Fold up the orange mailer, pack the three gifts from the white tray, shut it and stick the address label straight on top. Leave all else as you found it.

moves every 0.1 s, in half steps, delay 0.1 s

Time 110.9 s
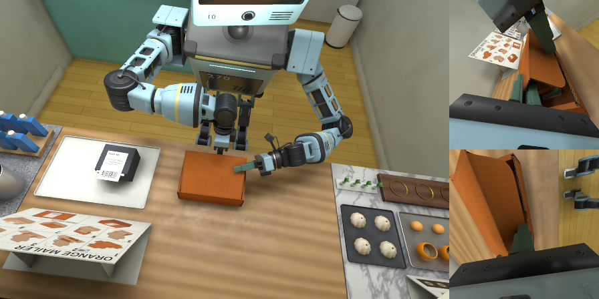C560 R515697360499598482508518598000e440643381 L527695344405522480507583555007e639702400

R499526501490500501500 L500524514472502502500
R497498514499502499500 L501522513475502502500
R490456518507502499500 L500516508486502503500
R479432510511500500500
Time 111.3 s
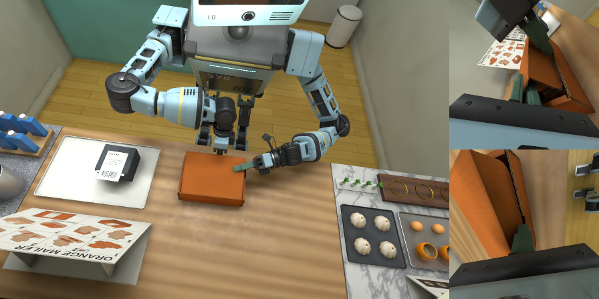C560 R515703361498597475508525597000e439645381 L528699346404515475505593536007e640706406

R469442488511500500500 L499504501500502500500
R464470466507500499500 L499504501
R468510459
R478534466 L499504501500502500513
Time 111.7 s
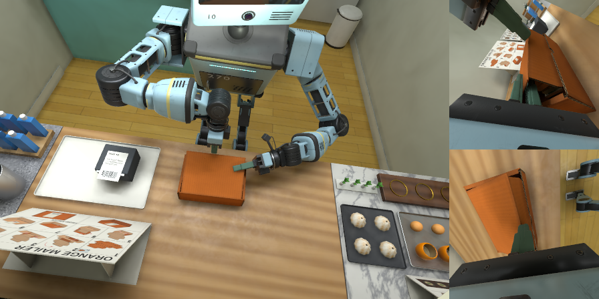C560 R509692359499598482508518598000e434640384 L528700346404514475505594534007e639707407

R488526481501500501500
R493514490
hold
L510496502
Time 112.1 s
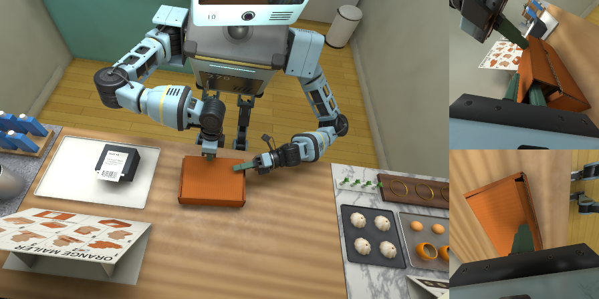C560 R506696354499599483508517598000e432643384 L528700347404514476506594533021e639707407

L532492508
L554490512
L556492515
L551492512
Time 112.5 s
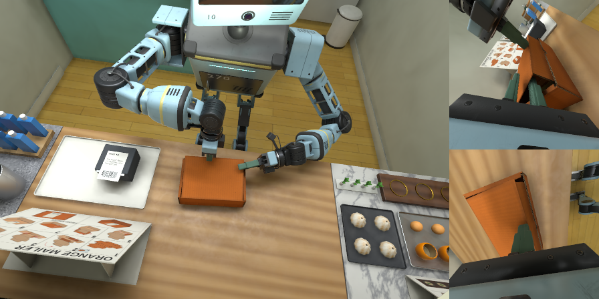C560 R506696354499599483508517598000e432643384 L534699348404514476506594534021e644705411

L548492512
R501508501503500500500 L541494510
R501526507510500499500 L523496506
R501542510518500499500
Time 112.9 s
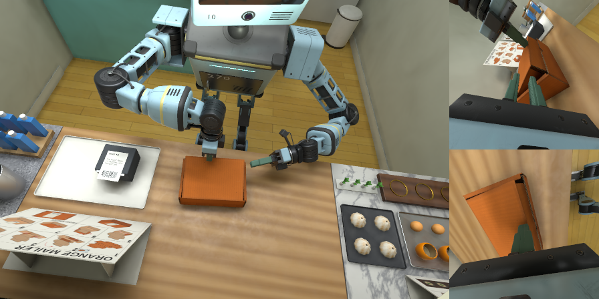C560 R506697355499599484508516598000e432643384 L545697351404514476506594533020e651701418

R501546507523500497500
R501538504520500497500
R500526503510500499500
R501518501503500500500
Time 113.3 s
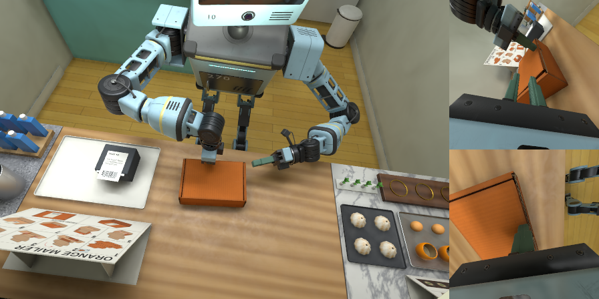C560 R506705356500600499508501600000e433650383 L546697351404514476506594533020e651701419

R500514500
R500516500
hold
hold
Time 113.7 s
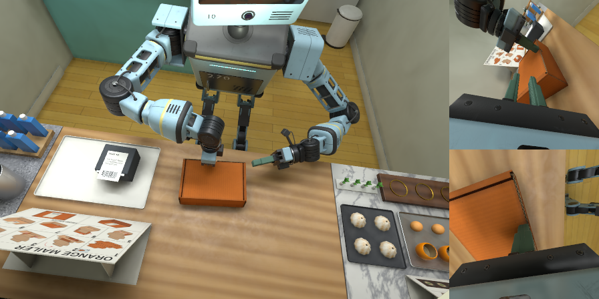C560 R506707356500600500508500600000e433651383 L545697351404514476506594533020e651701419

hold
R489478497497508506539e499478501 L514470478500500500480
R473446493494516511500e494454506 L526442458504498499500
R455448485487528515500 L518454461519490488500
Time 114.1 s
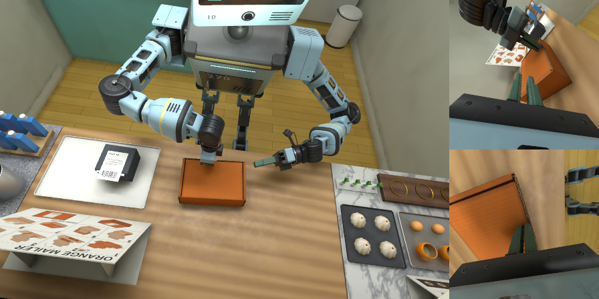C560 R504704356497600498512502599012e433650383 L548693348404514476505594534005e652700418

R438476482483538522500 L505484473536482476500
R427488479481542527500 L497496477543478472500
R427488479480544528500 L496500476546476470500
R427490479480546528500 L495504474547476468500
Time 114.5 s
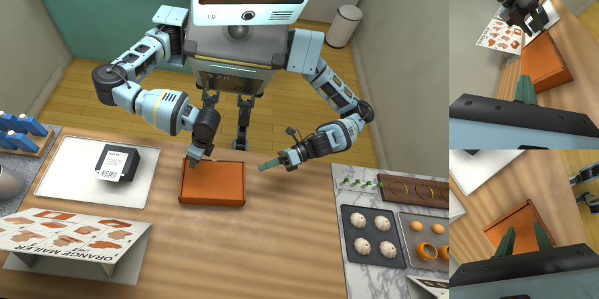C560 R493699352482598490534516592039e430642385 L548689342410533471513583555000e654687408

R425490478480546528500 L490506473547474468500
R421490476480546531500 L489506472549474467500
R423490478480546531500 L489506474549474467500
R425490478478546529500e524434507 L489506474549474467500
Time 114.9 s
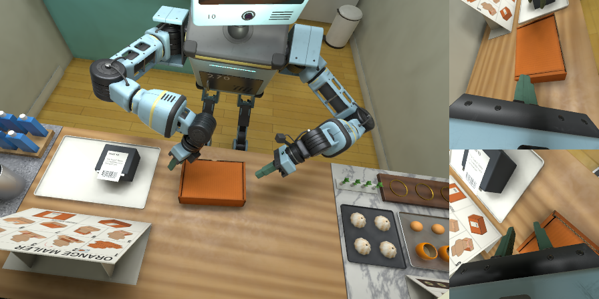C560 R474696347454588486560542568039e429638386 L546690336430567476517549586000e646681392

R424490476478546529500e537416509 L489506474547476468500
R423486478478546529500e530456502 L490504476547476468500
R424490479480546528500e516494496 L489504474547476468500
R423490478480546528500e514508492 L490502481533482476500
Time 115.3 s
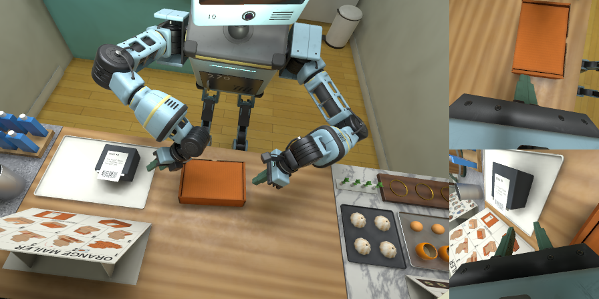C560 R457694342432573494567565535039e435627387 L544691330451587494507510599000e630674377

R424492476481546529500 L496502493
R427492479480546531500
R432498482478544529500
R441528488484532521500
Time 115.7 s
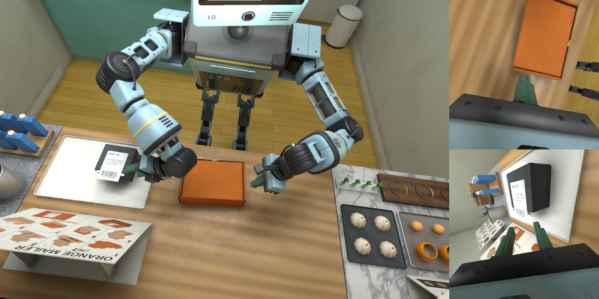C560 R440692337419557511558582500039e438630385 L543691329458591501502500600000e622670372

R452566494493516513500
R472562500
R492528500499500501500
hold
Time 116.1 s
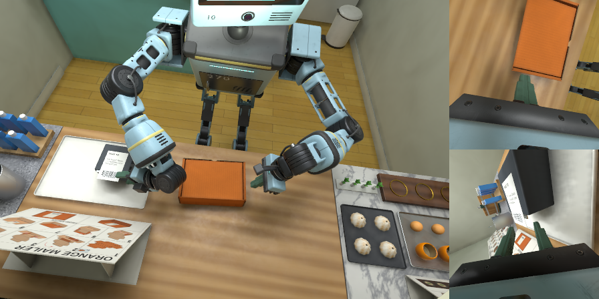C560 R431702335416551518550586490039e439639382 L542692329458591501502500600000e623670372

hold
R486506503501500499500
R470512504
R459520506
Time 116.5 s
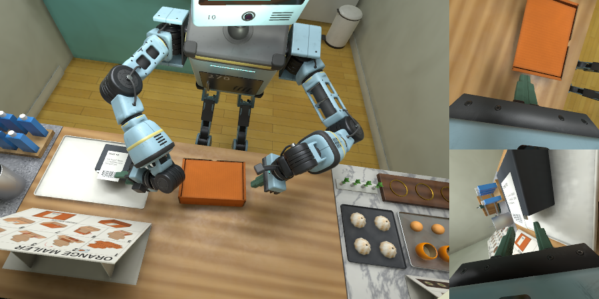C560 R429703335416552518550586489039e438640382 L543691329458591501502500600000e623670372

R460524508500498500461
R474516505
R491506503
hold
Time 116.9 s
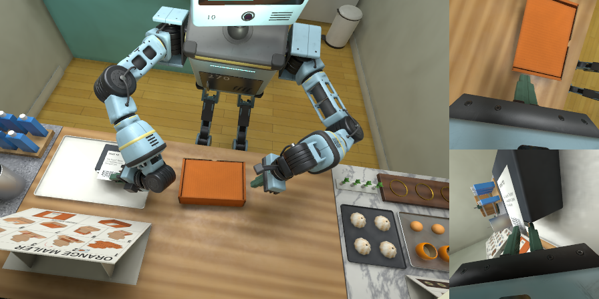C560 R423707337416552517551586490012e433641384 L542691329458591501502500600000e623670372

hold
R501516501501502496500
R501514501
R501506499
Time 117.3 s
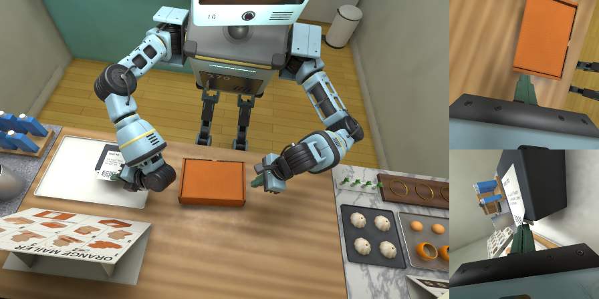C560 R422705336415550517549587492000e433640384 L543692329458591501502500600000e623670372

R501494496
R500476492
R500454489
R500448492
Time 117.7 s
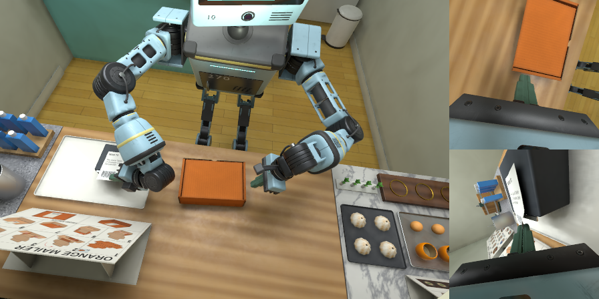C560 R422701335416551517551586491000e433639384 L542691329458591501502500600000e623670372

R500446492
R506440494500496497500
R516436496503486494500
R527456499504472487500e487448524
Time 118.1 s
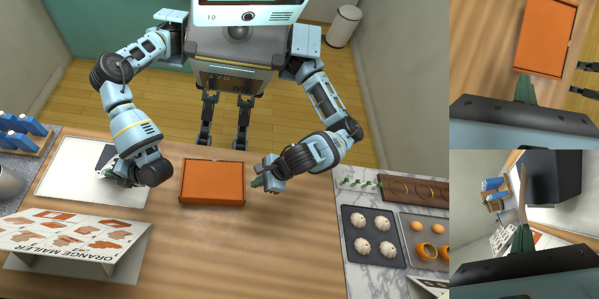C560 R423689334417553515552585492000e433632386 L542692329458591501502500600000e623670372

R535482499506460477500e473456529
R538496499507454473500
R541500499507454473500
R541502499507456473500
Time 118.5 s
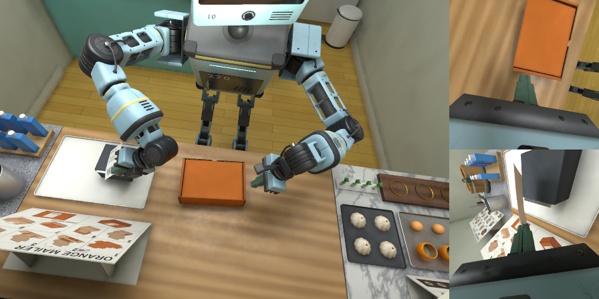C560 R431684334425566493564575514000e427623392 L543691329458591501502500600000e623670372

R541500499507456473500
R541500499506454472500
R541500499506454472500
R541500499507454473500
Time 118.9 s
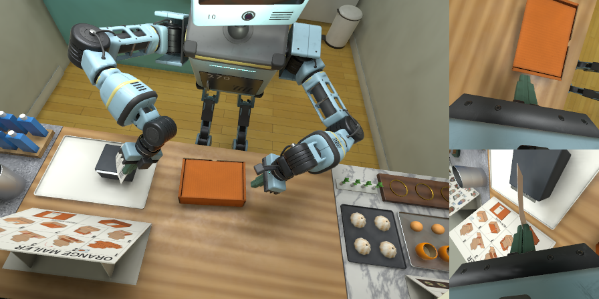C560 R441684334446580474568560542000e418621399 L543691329458591501502500600000e623670372

R542500501509454475500
R544502502510452482500e474502522
R545500503509450489500
R548500503507448493500
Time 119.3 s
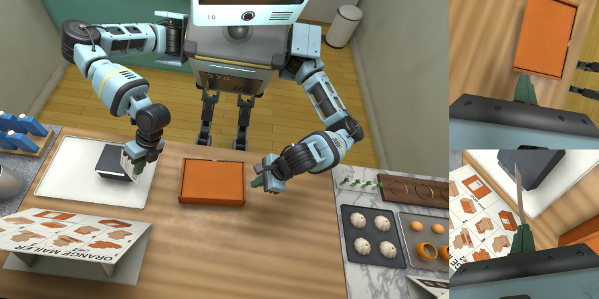C560 R450684334470588464556547569000e411622404 L542692329458591501502500600000e623670372

R547502505509448494500
R547500508509448494500
R547500508509448494500
R548500509503448494500
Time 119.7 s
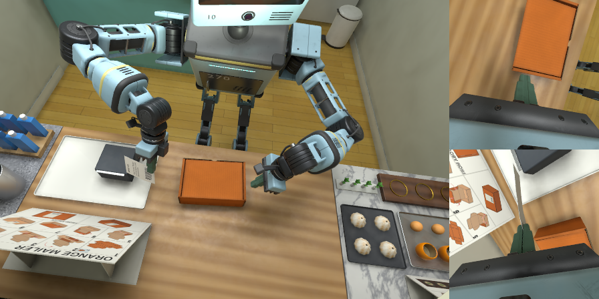C560 R461684335488591461525540588000e408623406 L543691329458591501502500600000e623670372

R547500511496448496500e489506508
R545500512492448497500e489502511
R546500513489448497500
R546500513489448497500
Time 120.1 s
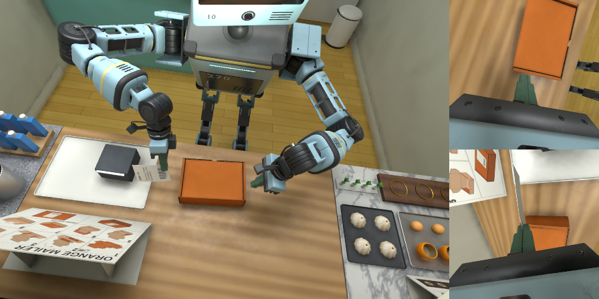C560 R471684338507590457490543590000e406625407 L543692329458591501502500600000e623670372

R545498515489448497500
R545500518487450493500
R545500518486452486500
R544498516485454479500
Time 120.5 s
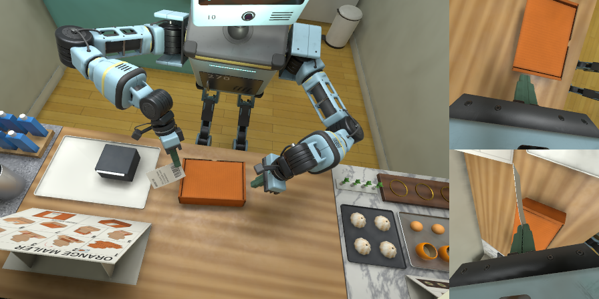C560 R481684342527585455459553574000e403629409 L543691329458591501502500600000e623670372

R542498518483456477500e476532518
R542498520483454477500
R542498520485454476500
R542498518485454476500
